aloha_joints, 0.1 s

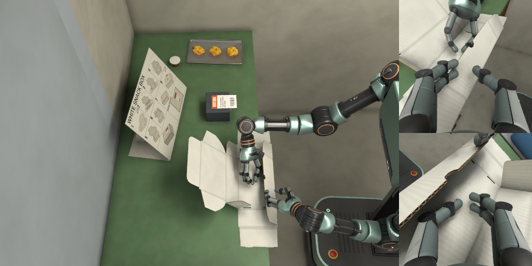R joints 40 -8 54 41 -99 -38, 575 -4 803, -16 70 -69, 70 58 42, 12, tips 0 -14 144, 12 15 146, -12 15 147. L joints -3 -1 118 42 -78 31, 497 76 850, 50 -67 -55, -85 -50 -15, 25, tips 0 22 145, 12 -21 147, -12 -21 147. Torso joints 641. Base. Camera 653 797 2368, 9 -55 -83, -100 -7 -6
[-0.049, -0.026, 2.066, 0.735, -1.367, 0.541, 0.20, 0.000, 0.022, 0.145, 0.012, -0.021, 0.147, -0.012, -0.021, 0.147, 0.703, -0.131, 0.944, 0.709, -1.735, -0.669, 0.09, 0.000, -0.014, 0.144, 0.012, 0.015, 0.146, -0.012, 0.015, 0.147, 0.641, 0.000, 0.000, 0.000]

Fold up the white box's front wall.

[-0.231, -0.029, 2.171, 0.787, -1.237, 0.512, 0.22, 0.000, 0.022, 0.146, 0.012, -0.020, 0.147, -0.012, -0.027, 0.148, 0.693, -0.131, 0.922, 0.699, -1.712, -0.680, 0.29, 0.000, -0.038, 0.149, 0.012, 0.015, 0.146, -0.012, 0.015, 0.147, 0.640, 0.000, 0.000, 0.000]
